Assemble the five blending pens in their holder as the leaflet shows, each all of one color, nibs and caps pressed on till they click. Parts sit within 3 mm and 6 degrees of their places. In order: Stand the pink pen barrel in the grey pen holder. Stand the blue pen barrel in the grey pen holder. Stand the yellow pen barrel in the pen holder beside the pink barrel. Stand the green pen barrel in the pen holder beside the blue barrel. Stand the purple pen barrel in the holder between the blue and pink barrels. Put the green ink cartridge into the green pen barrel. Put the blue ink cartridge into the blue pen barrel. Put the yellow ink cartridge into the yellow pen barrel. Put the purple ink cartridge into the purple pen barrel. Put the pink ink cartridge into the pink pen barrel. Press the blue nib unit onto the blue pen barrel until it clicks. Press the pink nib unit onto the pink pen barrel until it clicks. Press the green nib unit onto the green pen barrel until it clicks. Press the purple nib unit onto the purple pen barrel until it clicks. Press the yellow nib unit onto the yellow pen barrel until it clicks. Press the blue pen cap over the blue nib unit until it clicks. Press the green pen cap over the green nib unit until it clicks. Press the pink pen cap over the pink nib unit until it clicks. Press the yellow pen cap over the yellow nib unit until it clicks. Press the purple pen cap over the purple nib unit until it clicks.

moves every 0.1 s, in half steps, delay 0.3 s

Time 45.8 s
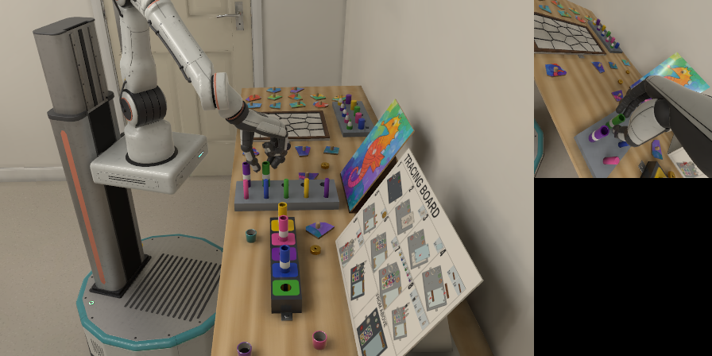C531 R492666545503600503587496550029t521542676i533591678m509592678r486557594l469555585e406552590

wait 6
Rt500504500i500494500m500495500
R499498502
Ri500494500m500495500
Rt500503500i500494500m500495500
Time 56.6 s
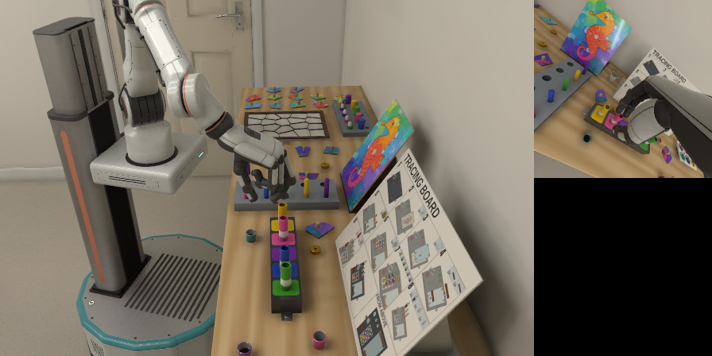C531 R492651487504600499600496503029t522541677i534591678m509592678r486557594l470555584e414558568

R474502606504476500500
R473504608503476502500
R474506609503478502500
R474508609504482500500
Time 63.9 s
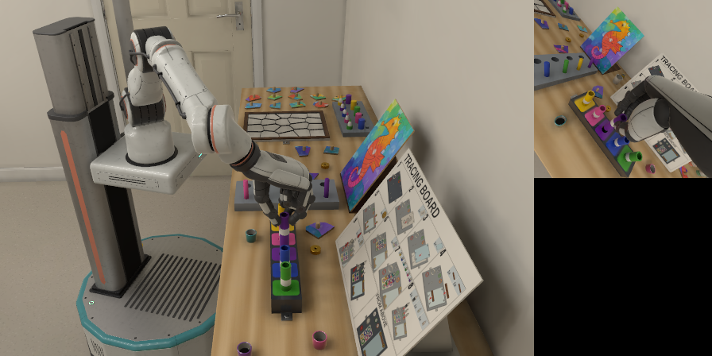C531 R503655465504600502592495539010t521551676i534582678m509584678r486560580l469559572e428581539

hold
hold
hold
R497496505
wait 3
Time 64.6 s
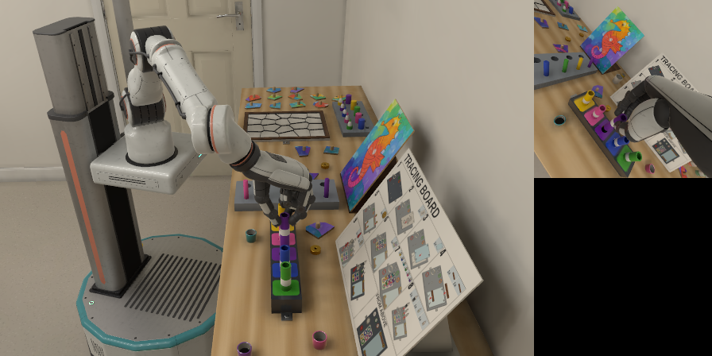C531 R503655465504600501592495539010t521551676i534582678m509584678r486560580l469559572e427580539

hold
R497502501
R496506502
R496510502502500501500
R496508502
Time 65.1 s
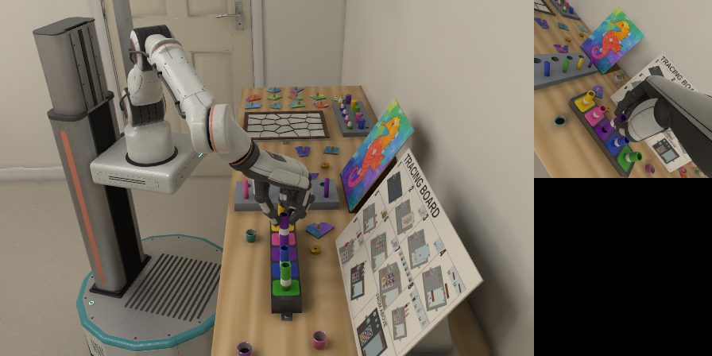C531 R503655466504600501592495539010t521551676i534582678m509584678r486560580l469559572e427580540

R497508501
R497508501
R498510503
R498510503
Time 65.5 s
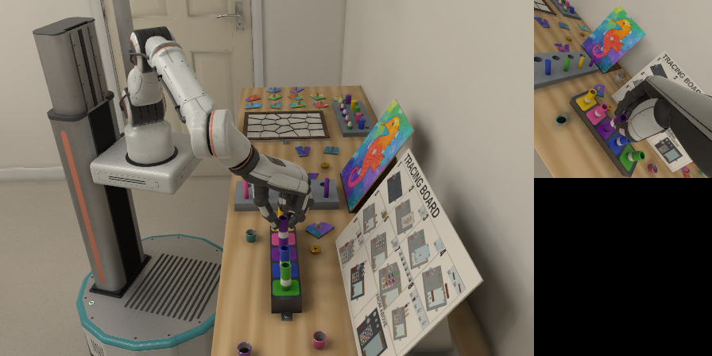C531 R503657465504600502592496539010t521551676i534582678m509584678r486560580l469559572e427581539

R498508503
R499510502
R499510502
R498510503
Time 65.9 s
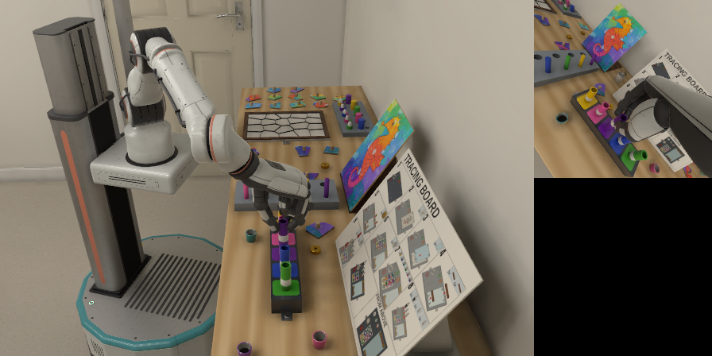C531 R503659465504600502592495539010t521551676i534582678m509584677r486560580l469559572e427581539

R498508503
R499508502
R499508502t503525491i497485495
R498510503
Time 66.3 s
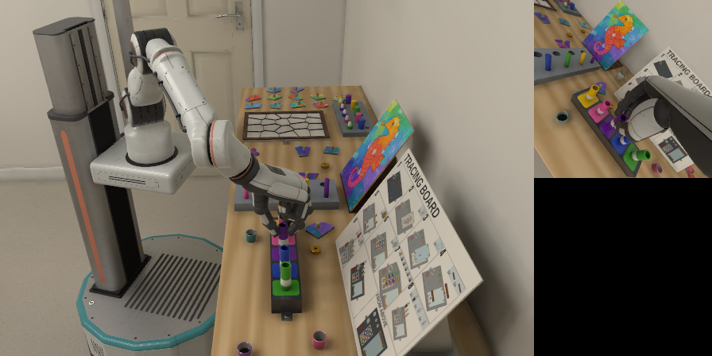C531 R503662465504600502592496539010t521551676i534582678m509584677r486560580l469559572e428581538

R498508503
R499508502
R499508502
hold
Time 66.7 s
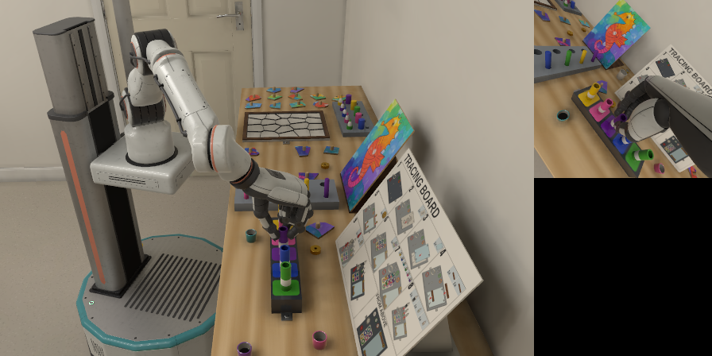C531 R503664465504600502592496539010t521551676i534582678m509584677r486560580l469559572e428582538

hold
Rt503523492i496487495m499489495
Rt501510497i498494498m500495498
Rt500499500i501500500m501500500
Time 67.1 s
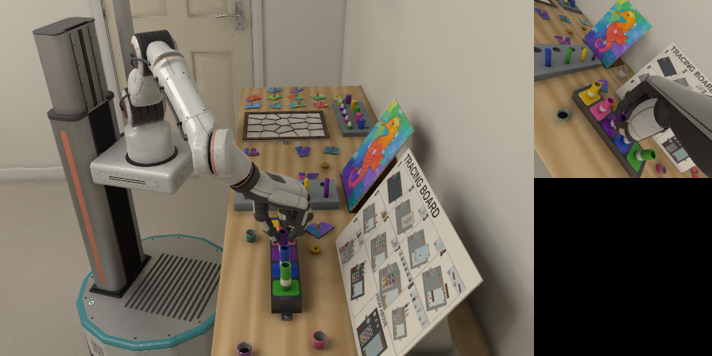C531 R503666465504600502592495539010t521551676i535581678m509584677r486560580l469559572e428582537

Rt500499500i501501500m500501500
Rt500499500i500502500m500502500
Rt500499500i500502500m500502500
Rt500497500i500504500m500504500
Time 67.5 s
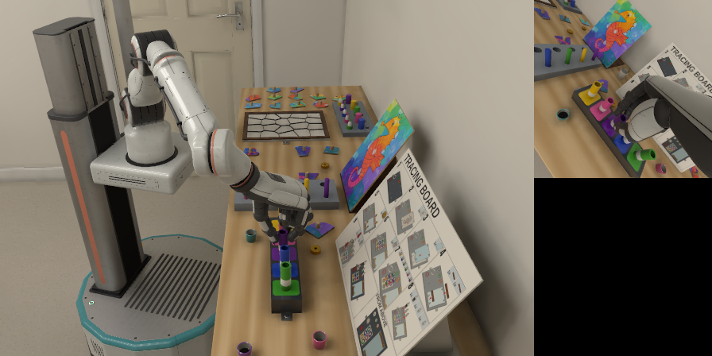C531 R503666465504600502592495539013t521549677i535582678m509585678r486560580l469559572e428582538

Rt500493500i500509500m500508500r500499502l501498505
Ri499508500m500506500r500497509l500498504
Ri499504500m500502500r500499507l501497508
Rr500499504
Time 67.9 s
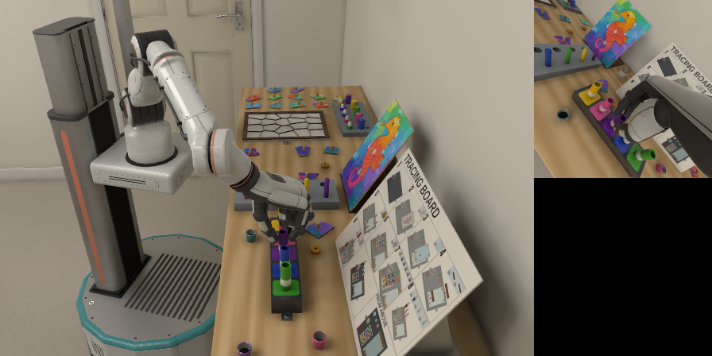C531 R503666465504600502592496539019t521547677i535586679m509588678r486560580l469559572e428582538

R498494503r500500503l500500504
R498490503m500499500r500500503l500500503
R499480502r500500503
R499470502r500500503l501500502
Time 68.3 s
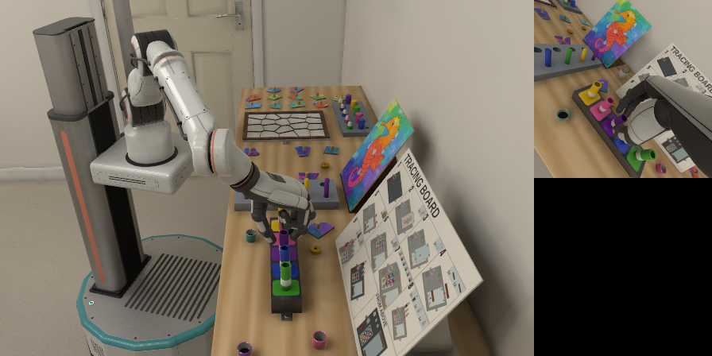C531 R503666465504600502592496539029t521541677i534592678m509592678r486558588l470556581e428582538

R500458512r500500503l501500502
R500452526r500499502
R500458552500504500500r500499502
R502472579500510500500
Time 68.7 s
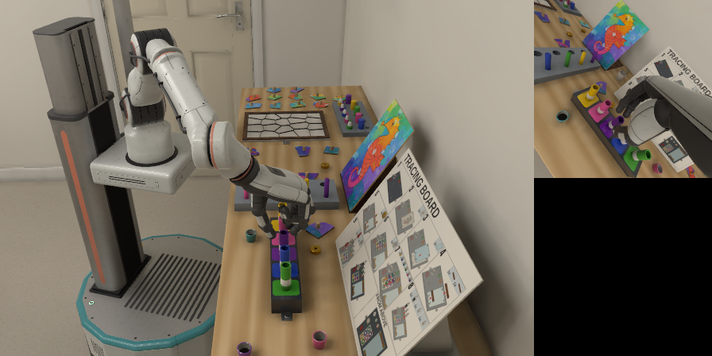C531 R503663465504600502592495539029t521541677i534592678m509592678r486558591l469556583e428581538

R505484598500516500500
R505490602500518500500
R502494603500520500500
R504496604500522500500
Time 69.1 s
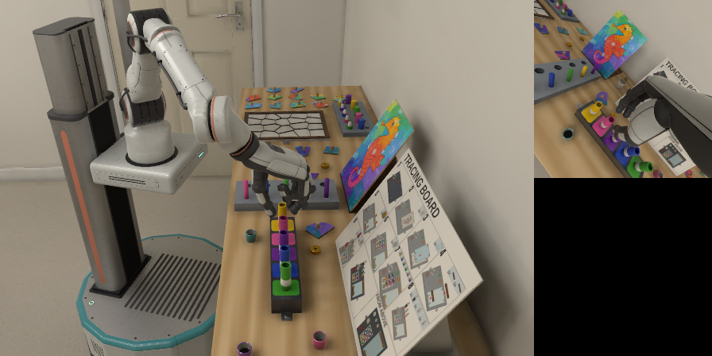C531 R503654478504600502594495534029t521541677i534592678m509591678r486557594l470556585e425572548

R505498602502522501500
R504502604503522499500
R503506601501522498500
R504512599500518500500
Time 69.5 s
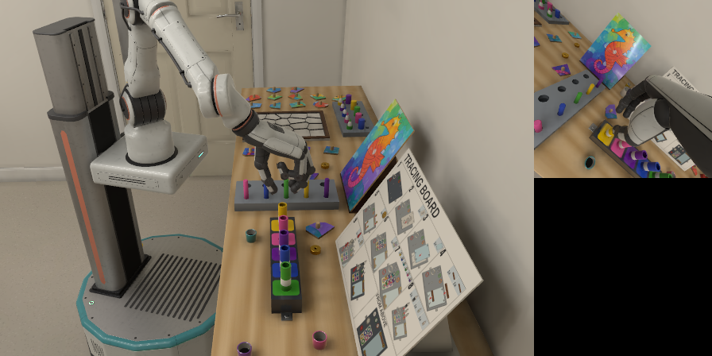C531 R505654500504600501598496518029t521541677i534592678m509591678r486557594l470556585e418559568

R504520588502512501500
R503528570503508499500
R500528545501504498500
R501522522
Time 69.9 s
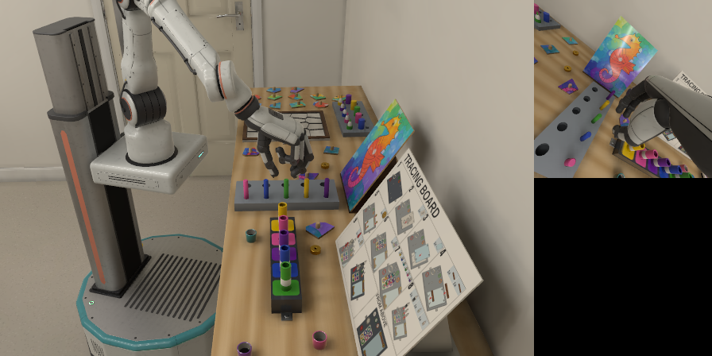C531 R506656522504600500600496503029t521541677i534592678m509591678r486557594l470556585e409553586

R500514507
R499508502
hold
hold
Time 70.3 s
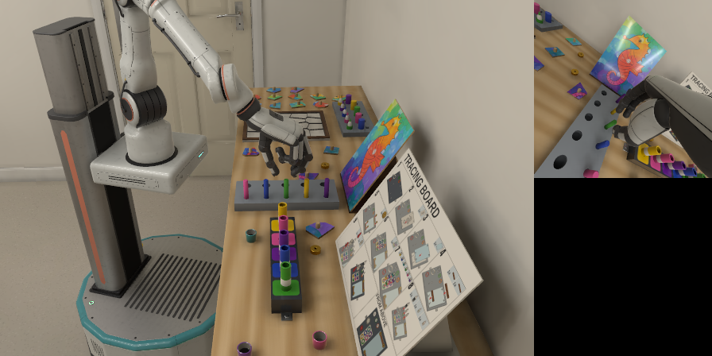C531 R506662530504600500600496500029t521541677i534592678m509591678r486557594l470556585e406552591

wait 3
R500500500
hold
R498500499
hold
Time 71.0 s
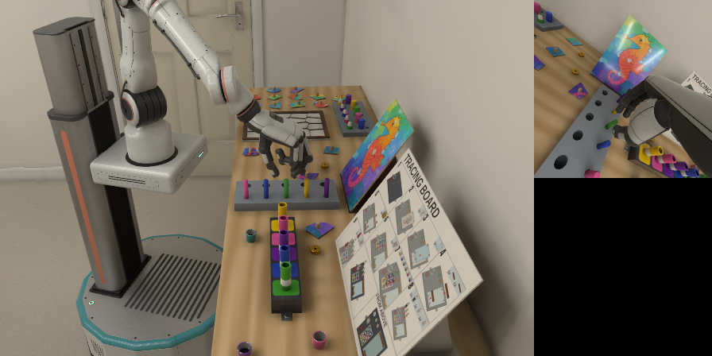C531 R506662530504600501600496500029t521541677i534592678m509591678r486557594l470556585e407552590

hold
R499510502t500501500i500497499
R499522502i500498499
R499526502t501507498i499495499m500497499r500500498l500500499
R499522502t500502500i500499500m500498500r499500500l500499500
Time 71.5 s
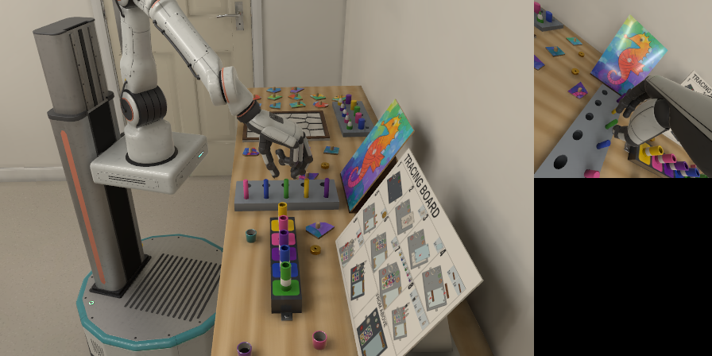C531 R506663530505600501600495500029t521541677i534592678m509591678r486557594l470556585e407552590

R499516502t500503500m500499500
R500512500t501511498i499496499m500495499r500501498l500500498
Rt500499500i500501500m500501500r501500500l501500500
Rt500507498i500496499m500496499r500500498l501501499
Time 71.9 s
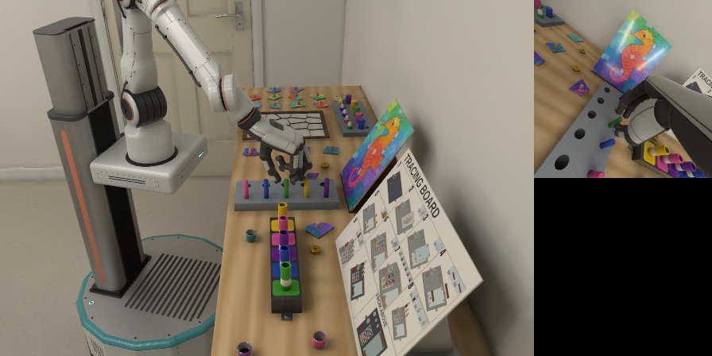C531 R506668530504600501600496500022t522545676i533588678m509589677r486557593l470555584e409552588

R497498501t499495502i501501501m500500501r500500502l500500501
R497500501t500504500i500499500m500498500r499500500
Rt501513497i499495499m500494498r500501497l500501497
Rt500497500i500500501m500500501r500500501l501500501
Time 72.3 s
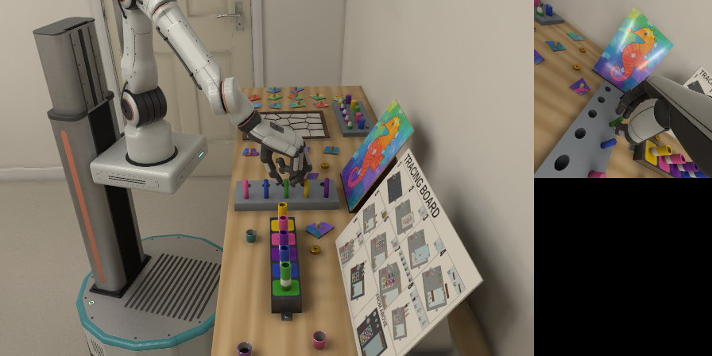C531 R506669530504600501600496500015t522550675i533586677m509587677r486557592l470556584e409553587

Rm500502501
Rt499488503i501503501l500500502
Rt500496501
hold
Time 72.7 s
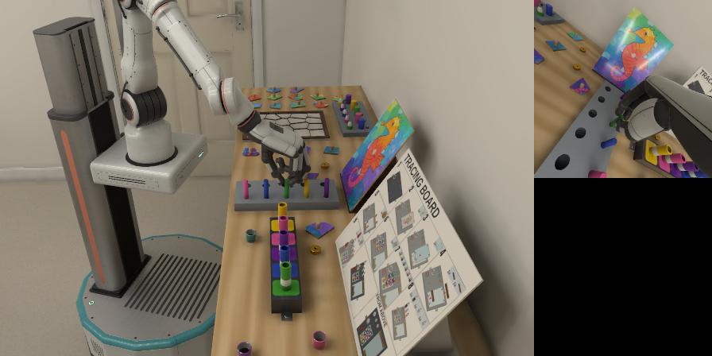C531 R506670530504600501600496500006t522556674i533584677m509584676r486558591l470556582e409552587

Rl501500500
hold
hold
Rt500502500i500497500m500498500
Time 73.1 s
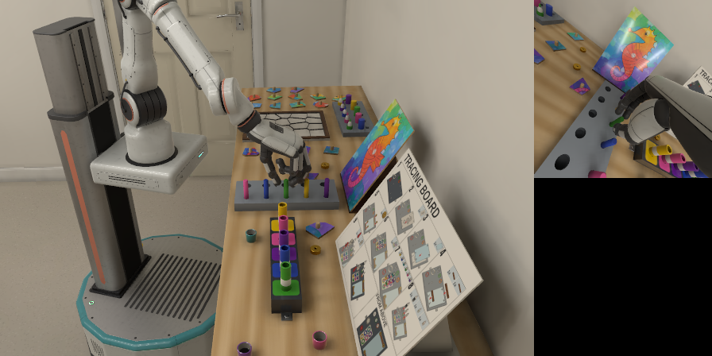C531 R506670530504600501600496500020t521546677i534587678m509587678r486557594l469556584e409552587

Rt500505500i500494500m500495500
R501498503
Rt500504500i500494500m500495500
Rt500504500i500494500m500495500
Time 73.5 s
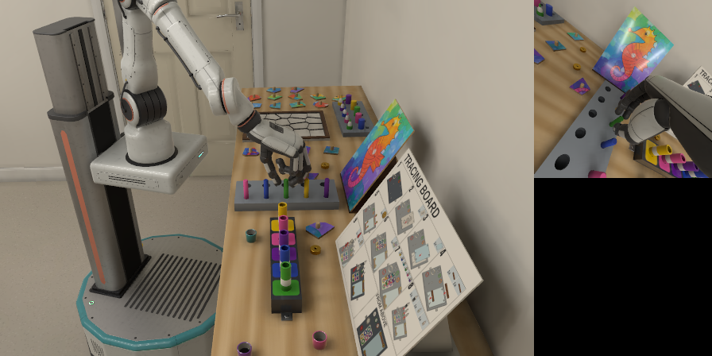C531 R506670530504600501600496500017t522547676i534585678m509586678r486557594l470556585e409552587

Rt500504500i500494500m500495500
Rt500501500i499495500m500495500
Rt500503499i499498499m500499499r500500499
R498500499t500507497i499498498m500498498r500500496l500500497
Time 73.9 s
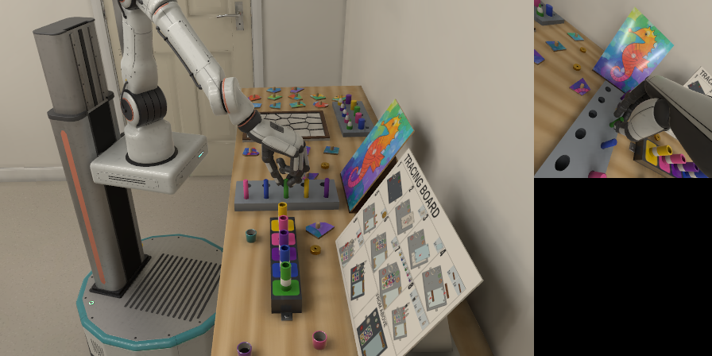C531 R506669530504600501600496500005t522552677i534577679m509580678r486557594l470556585e409552588

Rt500509497l500500496
R500498500t500507498m500497498r500500496l501500496
R499486502i499497499m500496498r500500496l501501496
R497472501r500500496
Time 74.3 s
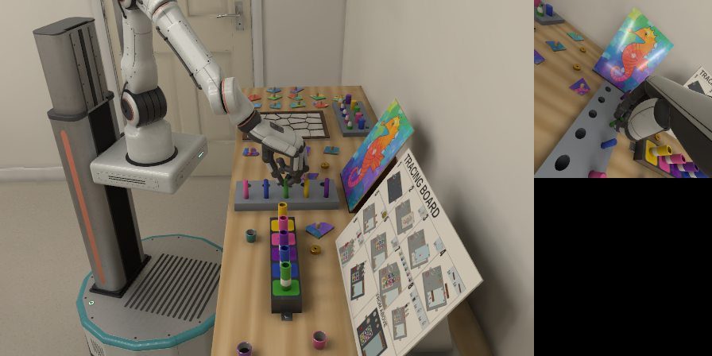C531 R506670530504600501600496500003t522553676i534575678m509579678r486557592l470556583e409552588

R498446499r500501496l500501497
R500426493r500501496l500501497
R498412477500504500500t501508498m499495498r500501496l500501497
R497410460502506501500i499496499r500501496l500501497
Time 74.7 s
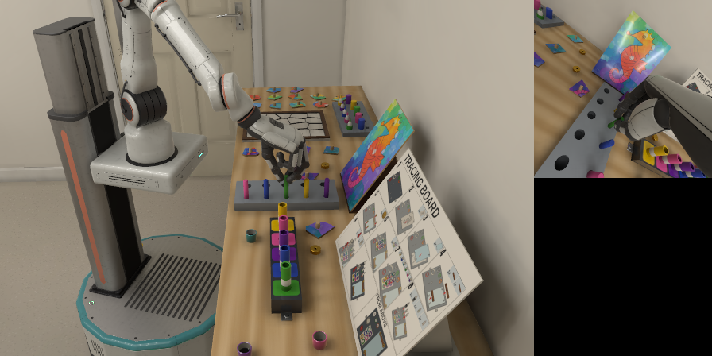C531 R506665530505600501600495500002t522554676i533576678m509579678r486557587l470557578e408552589

R496420439502508501500t501510497m499494498l500501497
R497436422500512500500r499501497
R496452408500514500500i499495498r499502498
R495464402500514500500
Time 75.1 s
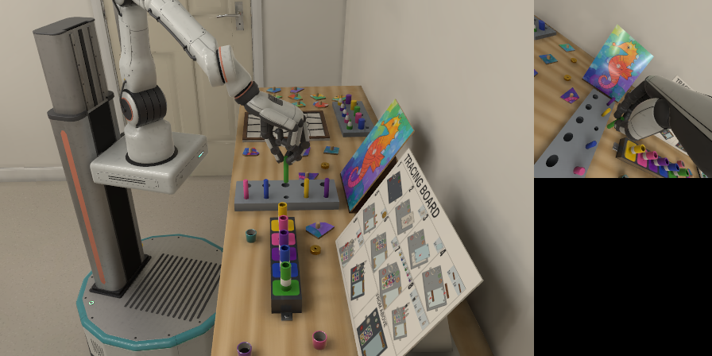C531 R506649526505600500600495498002t522554676i533576678m509579678r486558583l470558575e404552592

R495478398499514502500
R495484398497516501500
R495490398498516499500
R495494398498516499500
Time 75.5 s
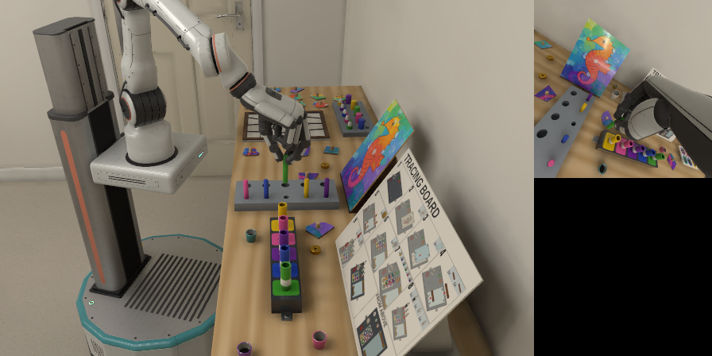C531 R505638504505600501599495487001t522554676i533574677m508579678r486560580l469559573e409553585

R495498398497516498500
R495500398497516498500t500509497i499497499m500494497r500502499
R495502398496514500500
R495504398496512500500
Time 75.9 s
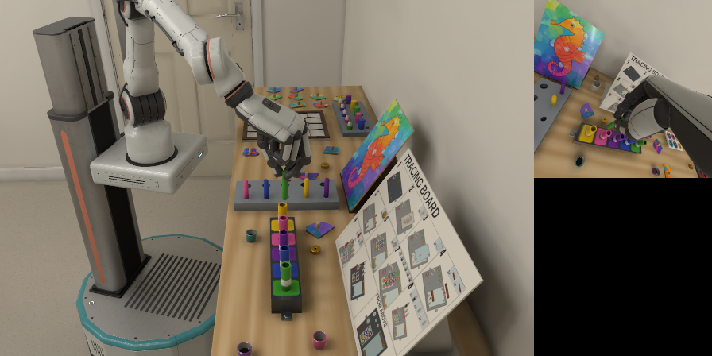C531 R504636481505600501597496476001t522555676i533574677m508579678r486560580l469559573e415556573

R496506401497512498500
R496510401497510498500
R497514411498506499500
R497518425497504501500
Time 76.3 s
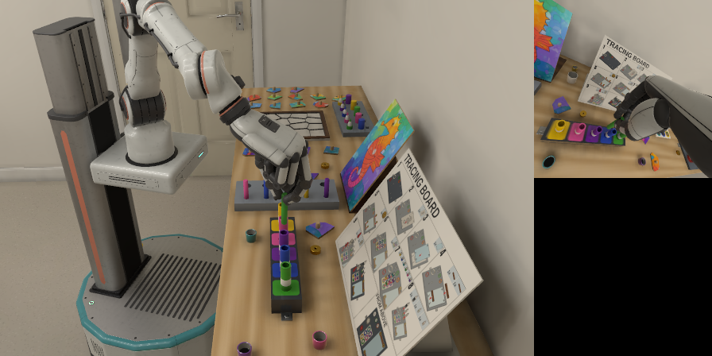C531 R504636462505600499594496467001t522555676i533575678m509579678r486561579l469559572e420563559

R497518451
R499516478
R500508493497500498500
R499502497t499507498i500498500
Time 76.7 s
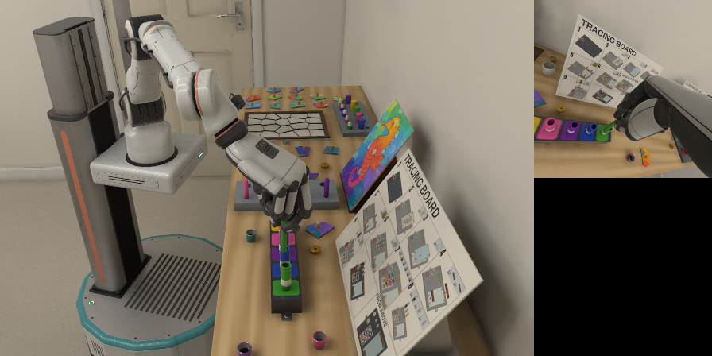C531 R503640441504600500592496462001t522555676i533575678m509579678r486561579l469559572e424575544

Rt499506498i500499500m500495498
R501500503
hold
hold
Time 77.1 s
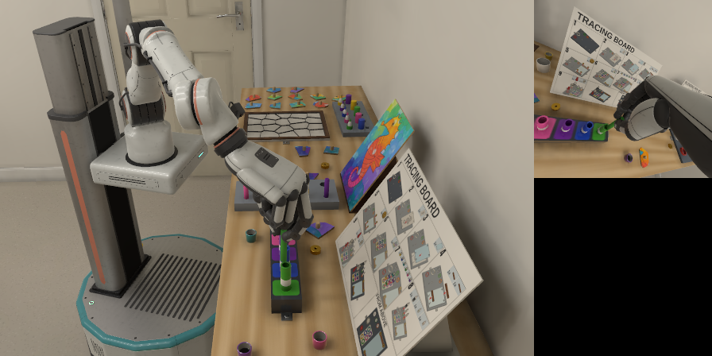C531 R503642438505600498592495462001t522554676i534575678m509579678r486561579l469559572e425577541

hold
hold
hold
R497496505
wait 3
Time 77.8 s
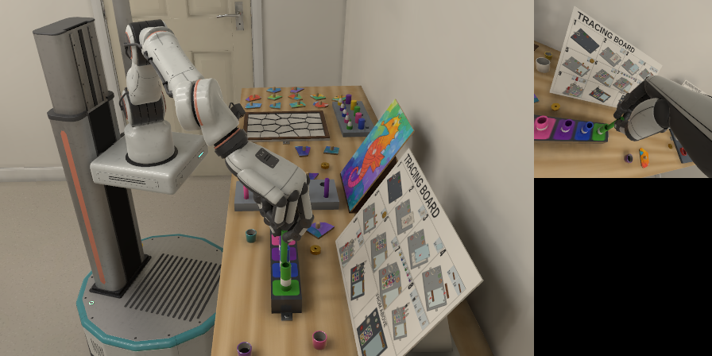C531 R503643438505600498592495462001t522554676i534575678m509579678r486561579l469559572e425577541

R501498503
R502502504
R502506504499500497500
R502508504
R501508503
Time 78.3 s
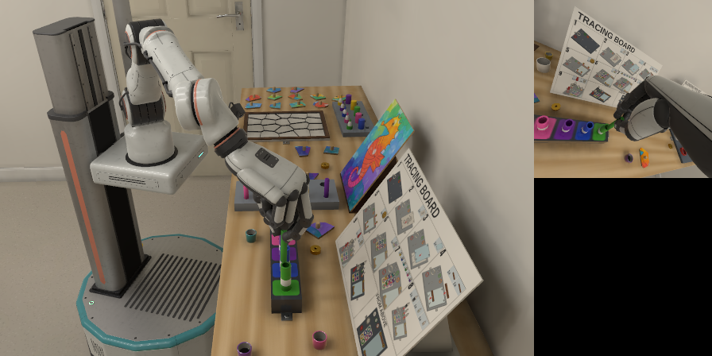C531 R503643438505600498592495462001t522554676i534575678m509579678r486561579l469559572e424577542

R501510503
R498510503
R498508503
R498506503
